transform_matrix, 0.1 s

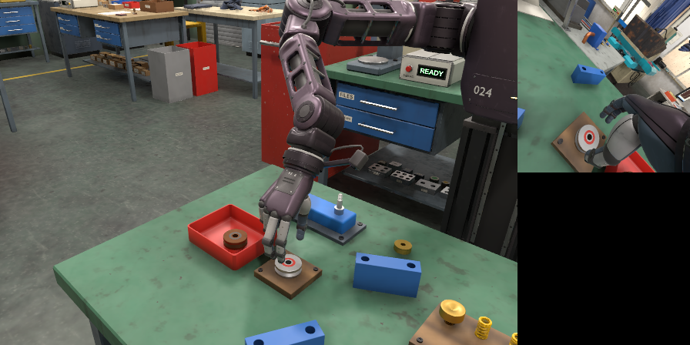R 585 -83 884, 0 0 -100, 97 24 0, 53, tips 13 7 105, 20 72 106, 5 72 105, -8 34 55, -17 33 50. Base. Camera 967 306 1284, -57 -69 -45, -77 64 -1
matrix: -0.240 0.971 0.005 0.585 0.971 0.240 0.002 -0.083 0.001 0.005 -1.000 0.884; gripper: 0.053; thumb: 0.013 0.007 0.105; index: 0.020 0.072 0.106; middle: 0.005 0.072 0.105; ring: -0.008 0.034 0.055; little: -0.017 0.033 0.050
base: 0.000 0.000 0.000

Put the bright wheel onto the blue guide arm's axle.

matrix: -0.239 0.971 0.004 0.585 0.971 0.239 0.002 -0.083 0.001 0.004 -1.000 0.882; thumb: 0.013 0.006 0.105; middle: 0.005 0.072 0.106; little: -0.018 0.033 0.049
